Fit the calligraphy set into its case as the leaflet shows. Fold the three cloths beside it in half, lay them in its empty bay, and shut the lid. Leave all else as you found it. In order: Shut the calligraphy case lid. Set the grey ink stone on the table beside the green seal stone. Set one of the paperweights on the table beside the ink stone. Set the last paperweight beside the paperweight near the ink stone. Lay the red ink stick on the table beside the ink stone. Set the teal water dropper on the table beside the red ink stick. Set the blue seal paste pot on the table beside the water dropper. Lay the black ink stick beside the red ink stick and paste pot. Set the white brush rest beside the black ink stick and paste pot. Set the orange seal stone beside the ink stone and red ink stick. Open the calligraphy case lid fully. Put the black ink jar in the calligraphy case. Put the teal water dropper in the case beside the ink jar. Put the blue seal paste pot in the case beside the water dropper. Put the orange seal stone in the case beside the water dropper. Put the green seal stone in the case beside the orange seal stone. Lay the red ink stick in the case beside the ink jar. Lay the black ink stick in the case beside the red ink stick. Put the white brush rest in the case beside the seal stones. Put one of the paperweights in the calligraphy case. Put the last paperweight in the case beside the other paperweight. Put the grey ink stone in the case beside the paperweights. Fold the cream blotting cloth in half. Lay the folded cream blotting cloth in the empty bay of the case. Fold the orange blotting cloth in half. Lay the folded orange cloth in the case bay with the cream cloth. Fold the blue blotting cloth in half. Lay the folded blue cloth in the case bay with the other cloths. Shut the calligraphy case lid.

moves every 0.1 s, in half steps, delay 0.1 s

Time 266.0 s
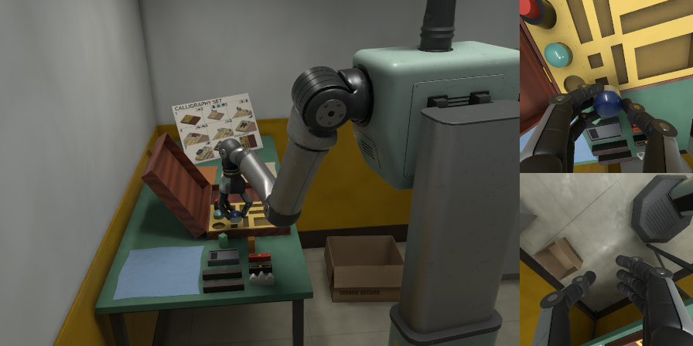C525 R627674590500600500452500412030t500475645i523523647m500523646r477523646e688569567 L468688576500600500597500476039t500531645i523487646m500474646r477486646e508642496

L439506514502470502500
L452512510500476502500
L471518505500486500500
L486518500502492500500
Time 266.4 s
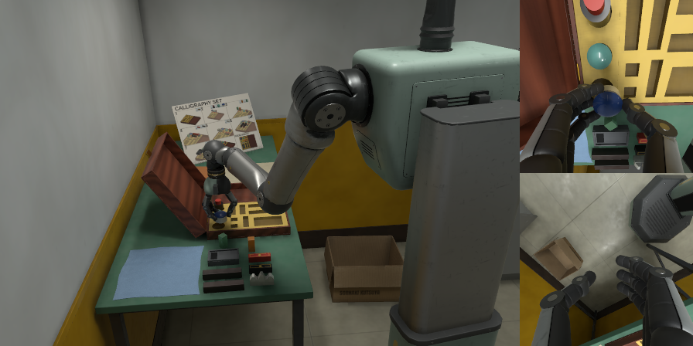C525 R627674590500600500452500412030t500475645i523523647m500523646r477523646e688569567 L456691580500600500600500496039t500531645i523487646m500474646r477486646e504637504

L496514497t500489497i500504498r500506498
L498510498500498502500t500491498i500503499m500505499r500505498
L498506498
L498502498
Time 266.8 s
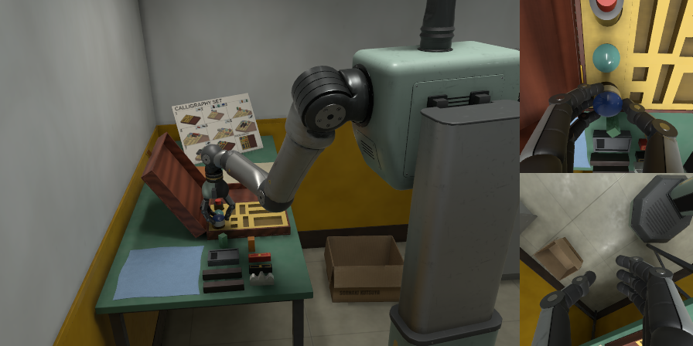C525 R627674590500600500452500412030t500475645i523523647m500523646r477523646e688569567 L454694580500600500600500499039t500531645i523487646m500474646r477485646e504636506

hold
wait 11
L498500498
L498502498
L500504498
